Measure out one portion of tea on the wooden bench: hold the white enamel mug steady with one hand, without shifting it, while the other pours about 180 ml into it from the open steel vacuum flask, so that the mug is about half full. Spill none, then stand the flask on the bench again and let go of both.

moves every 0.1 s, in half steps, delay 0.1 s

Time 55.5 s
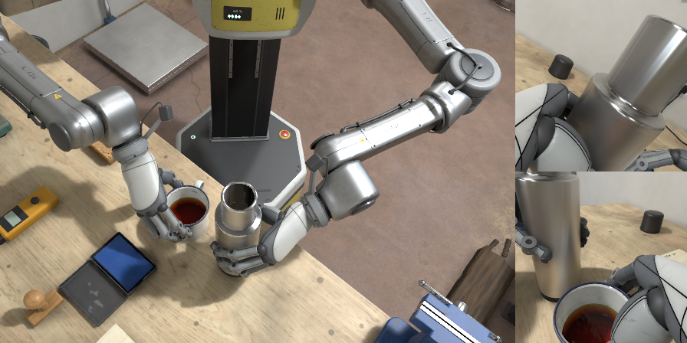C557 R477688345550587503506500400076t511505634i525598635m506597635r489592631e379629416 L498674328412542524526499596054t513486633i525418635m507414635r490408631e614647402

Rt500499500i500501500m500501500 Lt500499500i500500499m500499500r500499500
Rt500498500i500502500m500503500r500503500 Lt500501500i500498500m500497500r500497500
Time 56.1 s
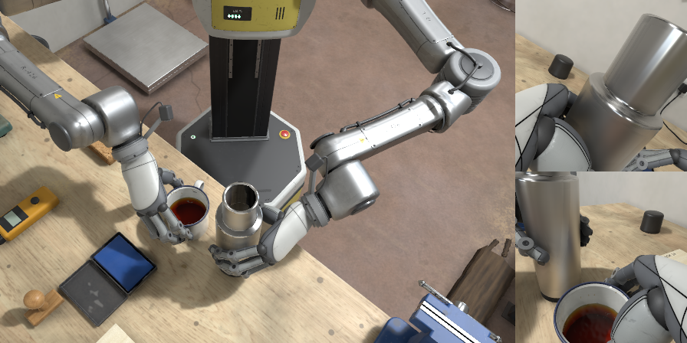C557 R477688345550587503506500400091t510498634i525606635m507604635r489602632e379629416 L498674328413542524526499596068t512491633i525409635m507407635r490401631e613647402

Rr500507500 Lt498509501i500492501m499489501r499492500
Lt499508501i500494501m500491501r500493500
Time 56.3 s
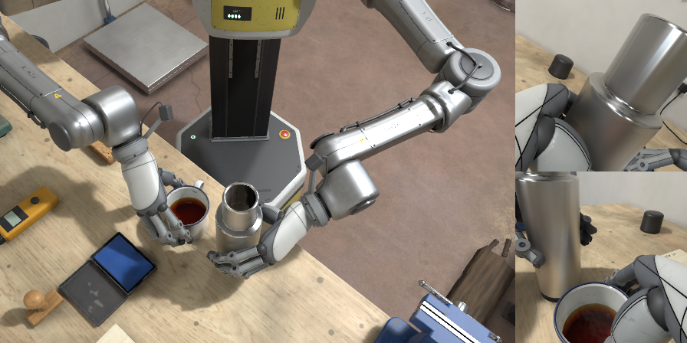C557 R477688345550587503506500400103t509491633i525612635m507611635r489609632e379629416 L498674328413542524526499596082t511497633i524398635m507400635r489394631e613647402

Li500497500m500496500
Li500499500m500500499
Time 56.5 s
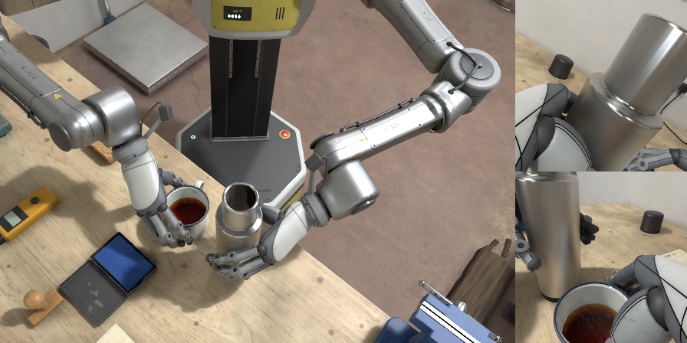C557 R477688345550587503506500400104t509490633i525613635m507613635r489613632e379629416 L498674328413542524526499596096t510504634i525393636m506392636r489388631e613647402

Lr500501500
L503498503m500501500
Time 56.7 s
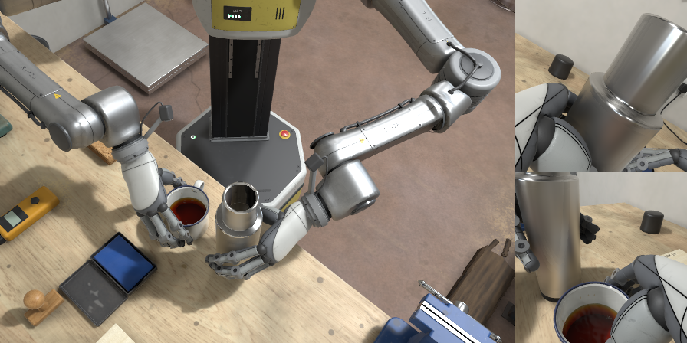C557 R477688345550587503506500400104t509490633i525613635m507613635r489613632e379629416 L498674328413542524526499596097t509505634i525393635m506392635r489387631e613647402

R499492502 L508498501r500502500
R495484503 L513496498r500502500
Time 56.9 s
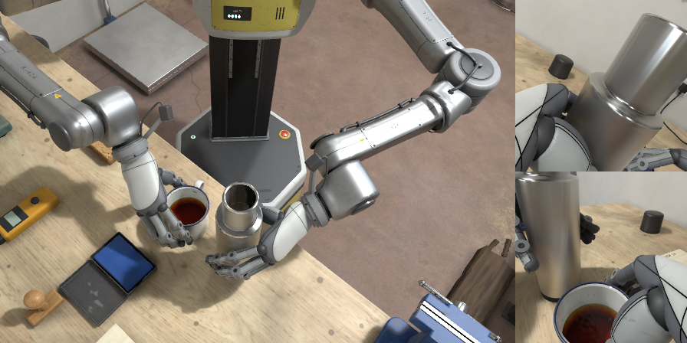C557 R477688345550587503506500400104t509490633i525613635m507613635r489613632e379629416 L498674328413542524526499596097t509505634i525393636m506393635r489388631e614647402

R489472503 L527486496r500503500
R482458503 L544474493
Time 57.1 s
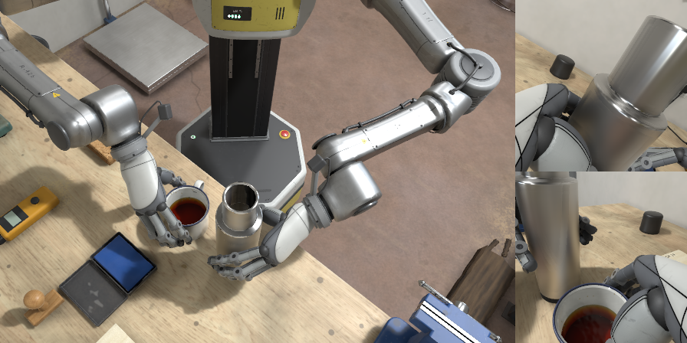C557 R477687345550587503506500400104t509490633i525613635m507613635r489613632e378628416 L499674327413542524526499596097t509505634i525393636m506393635r489389631e614648402

R477440501 L563458489
R473428500 L573446484
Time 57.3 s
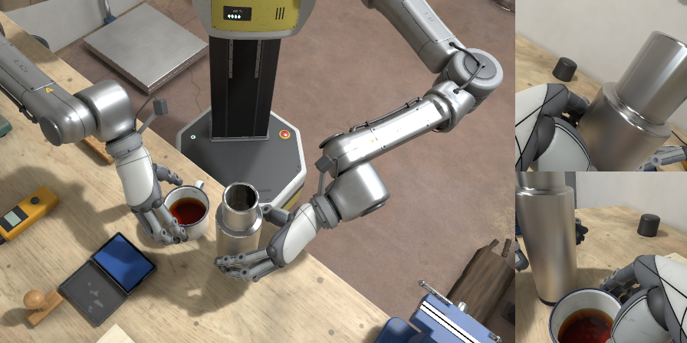C557 R475683345550587503506500400104t509490633i525613635m507613635r489613632e377627418 L503671326413542524526499597097t509505634i525393636m506393635r489391631e616648403

R473420500 L573436482
R477420501 L568432484
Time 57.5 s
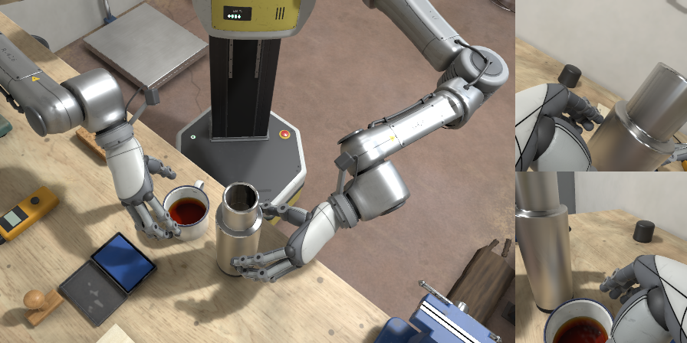C557 R472676345550587503506500400104t509490633i525613635m507613635r489613632e375624421 L511666325413542524526499597097t509505634i525393636m506393635r489392631e619647405

R482428503 L554436488
R487442502 L540444492e506478502
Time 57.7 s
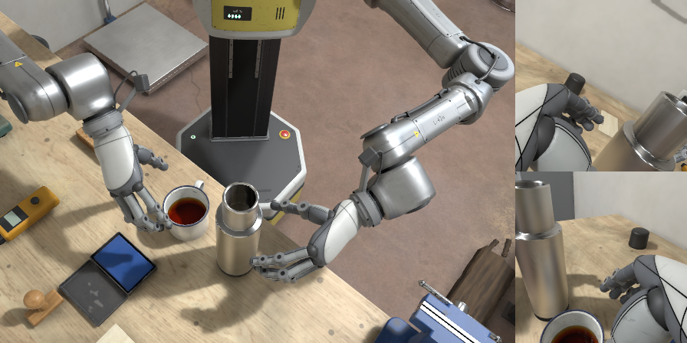C557 R469668345550587503506500400104t509490633i525613635m507613635r489613632e374621423 L518660323413542524526499597097t509505634i525393636m506393635r489392631e622646407

R493460502 L527458496e502484501
R497474501 L517472499e500490500
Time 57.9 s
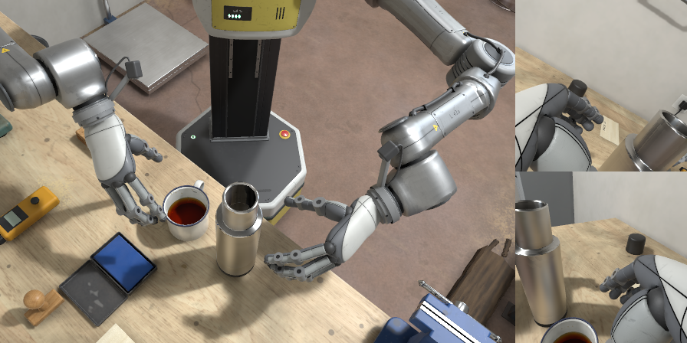C557 R467661345550587503506500400104t509490633i525613635m507613635r489613632e374619425 L523653321413542524526499597097t509505634i525393636m506393635r489392631e623642407

L508488501e498498499
R501494503
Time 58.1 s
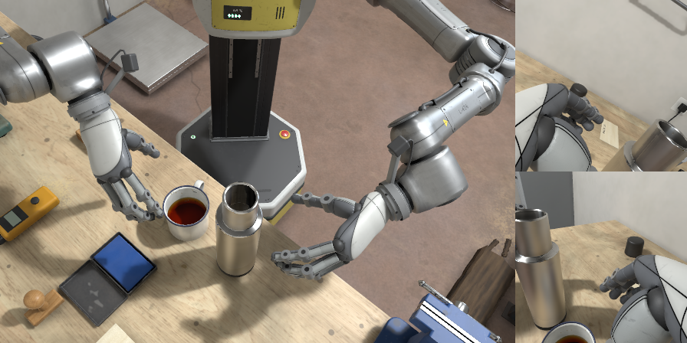C557 R467659345550587503506500400104t509490633i525613635m507613635r489613632e374618425 L524651321413542524526499597097t509505634i525393636m506393635r489392631e623642408

R501498503
hold
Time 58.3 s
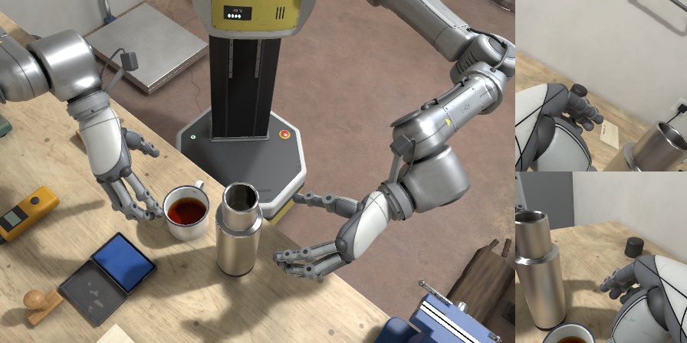C557 R467659345550587503506500400104t509490633i525613635m507613635r489613632e374618425 L524651321413542524526499597097t509505634i525393636m506393635r489392631e623642408

hold
L501498503
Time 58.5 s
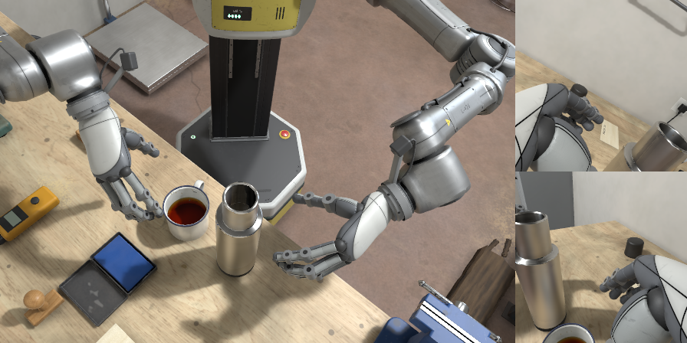C557 R467658345550587503506500400104t509490633i525613635m507613635r489613632e374618425 L524651321413542524526499596097t509505634i525393636m506393635r489392631e623642408

hold
hold
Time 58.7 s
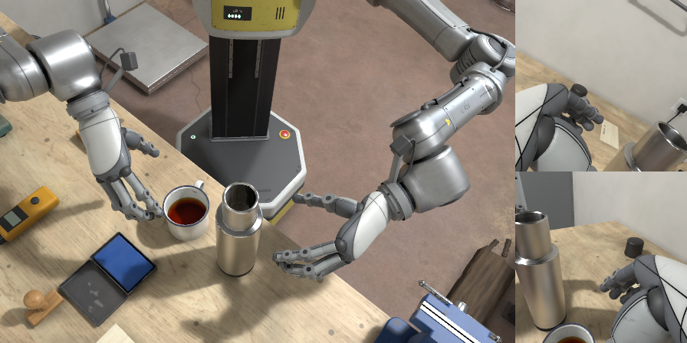C557 R467658345550587503506500400104t509490633i525613635m507613635r489613632e374618425 L524651321413542524526499596097t509505634i525393636m506393635r489392631e623642408

hold
hold
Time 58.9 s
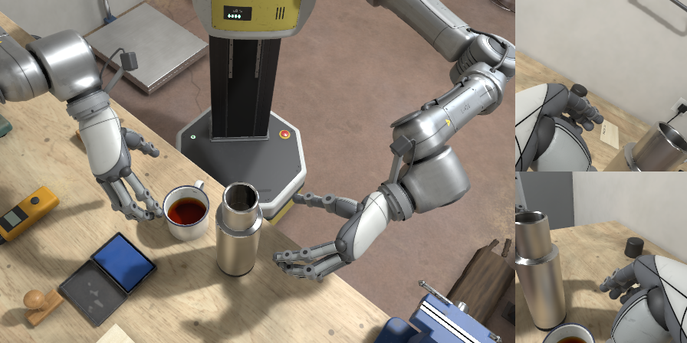C557 R467658345550587503506500400104t509490633i525613635m507613635r489613632e374618425 L524651321413542524526499596097t509505634i525393636m506393635r489392631e623642407

hold
hold
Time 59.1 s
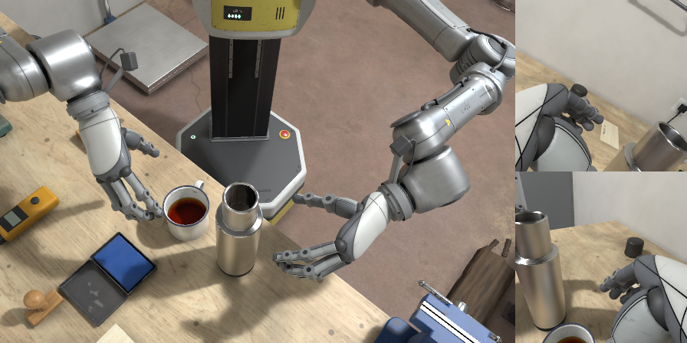C557 R467658345550587503506500400104t509490633i525613635m507613635r489613632e374618425 L524651321413542524526499596097t509505634i525393636m506393635r489392631e623642407

hold
hold
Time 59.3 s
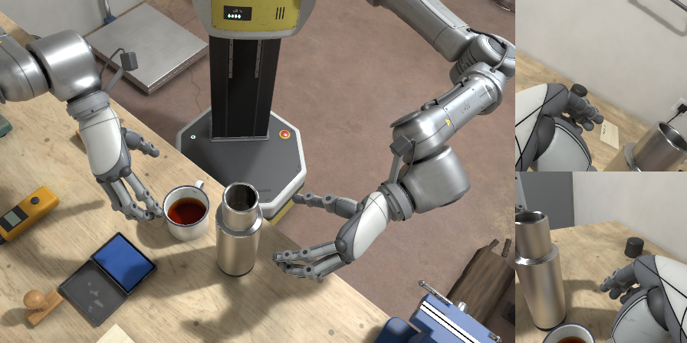C557 R467659345550587503506500400104t509490633i525613635m507613635r489613632e374618425 L524651321413542524526499596097t509505634i525393636m506393635r489392631e623642407

hold
hold
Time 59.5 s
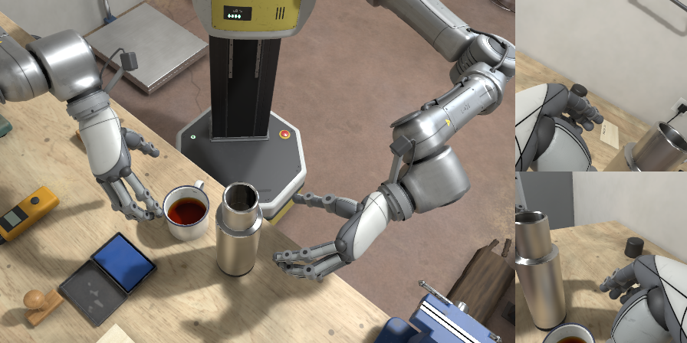C557 R467659345550587503506500400104t509490633i525613635m507613635r489613632e374618425 L524651321413542524526499596097t509505634i525393636m506393635r489392631e623642407

hold
hold
